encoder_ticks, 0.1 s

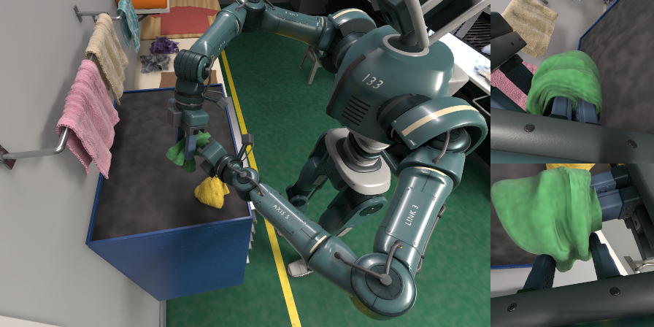R joints 104 10 -100 72 -76 65 -147, 565 50 1151, 23 32 -92, -48 86 17, 40. L joints 76 47 -92 108 1 -2 -174, 529 16 1140, 50 -85 -16, -37 -4 -93, 4. Torso joints 503. Base. Camera 506 489 1639, -14 -60 -79, -98 18 4
3236,2164,905,2862,1178,2782,372,40,2916,2588,998,3276,2061,2027,73,4,503,0,0,2048

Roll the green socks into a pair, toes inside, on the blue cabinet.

3236,2164,905,2862,1178,2782,372,40,2915,2589,999,3276,2060,2027,73,4,503,0,0,2048
